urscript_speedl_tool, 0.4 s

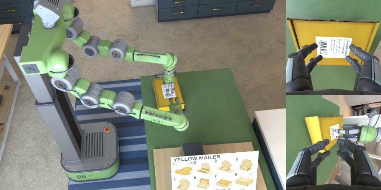R 113 1397 1057, -6 50 86, -4 -87 50, 18, tips 18 -17 146, 18 17 147, -18 17 147, -18 -17 146. L 92 1439 1221, 0 100 0, -14 0 99, 83, tips 18 50 147, 18 -50 147, -18 -39 147, -18 44 147. Base. Camera 2350, -4 78 63, 100 5 0

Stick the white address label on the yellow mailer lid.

speedl(in_tool([0.001, 0.001, 0.000, 0.00, 0.00, 0.00]), a=5) # right
rq_move(218) # right
set_thumb([0.000, 0.000, 0.000]) # right
set_index([0.000, 0.000, 0.000]) # right
set_middle([0.000, 0.000, 0.000]) # right
set_ring([0.000, 0.000, 0.000]) # right
speedl(in_tool([0.051, 0.208, -0.082, 0.00, 0.00, 0.00]), a=5) # left
rq_move(87) # left
set_thumb([0.000, 0.000, 0.000]) # left
set_index([0.000, 0.000, 0.000]) # left
set_middle([0.000, -0.021, 0.000]) # left
set_ring([0.000, 0.003, 0.001]) # left
set_base([0.000, 0.000, 0.000])
